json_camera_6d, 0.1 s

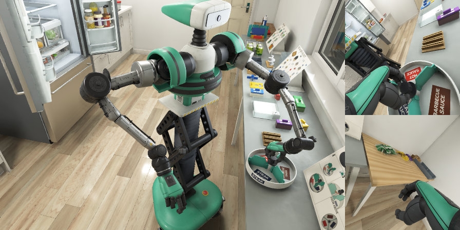R 18 350 904, 7 89 44, 49 36 -80, 29, tips 15 25 124, 23 69 125, 7 69 126, -10 40 66, -22 39 60. L 506 220 1169, -6 81 58, 45 54 -71, 26, tips 16 -26 124, 24 -68 125, 6 -64 125, -10 -43 56, -22 -42 51. Base. Camera 943, 2 -82 -58
{"right": {"position": [0.018, 0.350, 0.904], "rotation": [0.869, -0.269, 0.415, 0.490, 0.357, -0.795], "gripper": 0.029, "thumb": [0.015, 0.025, 0.124], "index": [0.023, 0.069, 0.125], "middle": [0.007, 0.069, 0.126], "ring": [-0.010, 0.040, 0.066], "little": [-0.022, 0.039, 0.060]}, "left": {"position": [0.506, 0.220, 1.169], "rotation": [0.891, -0.222, 0.396, 0.451, 0.538, -0.712], "gripper": 0.026, "thumb": [0.016, -0.026, 0.124], "index": [0.024, -0.068, 0.125], "middle": [0.006, -0.064, 0.125], "ring": [-0.010, -0.043, 0.056], "little": [-0.022, -0.042, 0.051]}, "base": [0.000, 0.000, 0.000]}

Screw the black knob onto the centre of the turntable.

{"right": {"position": [0.018, 0.351, 0.904], "rotation": [0.869, -0.270, 0.415, 0.490, 0.357, -0.795], "gripper": 0.029, "thumb": [0.015, 0.025, 0.124], "index": [0.023, 0.069, 0.125], "middle": [0.007, 0.069, 0.126], "ring": [-0.010, 0.040, 0.066], "little": [-0.022, 0.039, 0.060]}, "left": {"position": [0.504, 0.219, 1.168], "rotation": [0.891, -0.223, 0.395, 0.450, 0.540, -0.711], "gripper": 0.027, "thumb": [0.016, -0.025, 0.124], "index": [0.024, -0.069, 0.125], "middle": [0.006, -0.065, 0.125], "ring": [-0.011, -0.043, 0.056], "little": [-0.022, -0.042, 0.051]}, "base": [0.000, 0.000, 0.000]}
